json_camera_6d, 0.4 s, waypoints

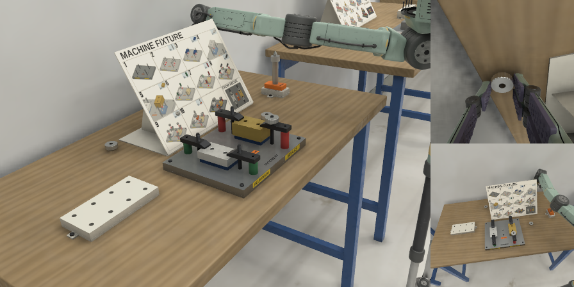R -101 -208 1639, -25 95 20, 63 32 -71, 35. Base. Camera 581, -6 -89 -45
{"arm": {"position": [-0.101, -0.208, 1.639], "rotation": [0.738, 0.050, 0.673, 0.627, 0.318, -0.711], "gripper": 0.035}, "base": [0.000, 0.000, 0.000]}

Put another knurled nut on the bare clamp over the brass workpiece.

{"arm": {"position": [-0.098, -0.216, 1.637], "rotation": [0.735, 0.050, 0.676, 0.630, 0.318, -0.708], "gripper": 0.030}, "base": [0.000, 0.000, 0.000]}
